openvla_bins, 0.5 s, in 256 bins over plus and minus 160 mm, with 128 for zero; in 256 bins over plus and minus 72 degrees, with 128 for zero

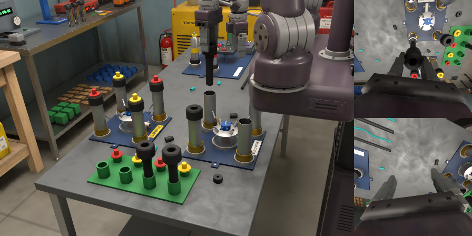R 244 -270 1387, 6 87 49, 13 48 -87, 92. L 107 -240 1156, 5 88 48, -58 42 -70, 43. Base. Camera 681, -6 -87 -48

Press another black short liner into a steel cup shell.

128 128 128 128 128 128 249 129 132 131 128 128 128 114 128 128 128
